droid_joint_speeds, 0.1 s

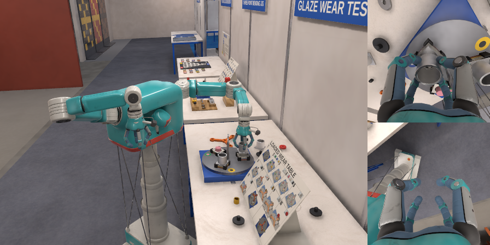R joints 107 91 -81 120 -61 96 -10, 347 -334 333, -1 0 -100, -48 -88 0, 44, tips 0 -29 123, 29 0 123, 0 29 123, -29 0 123. L joints 75 57 -71 93 -91 86 3, 498 264 128, 0 1 -100, 68 -74 -1, 43, tips 0 28 122, 28 0 122, 0 -28 121, -28 0 122. Torso joints 492. Base. Camera 1278 -1030 897, -63 67 -38, 74 67 -4

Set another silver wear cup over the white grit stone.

[0.00, 0.00, 0.00, 0.00, 0.00, 0.00, 0.00, 0.65, 0.000, 0.000, 0.000, 0.000, 0.000, 0.000, 0.000, 0.000, 0.000, 0.000, 0.000, 0.000, -0.03, 0.00, -0.01, -0.01, -0.02, -0.03, -0.02, 0.78, 0.000, 0.000, 0.000, 0.000, 0.000, 0.000, 0.000, 0.000, 0.000, 0.000, 0.000, 0.000, 0.000, 0.000, 0.000, 0.00]
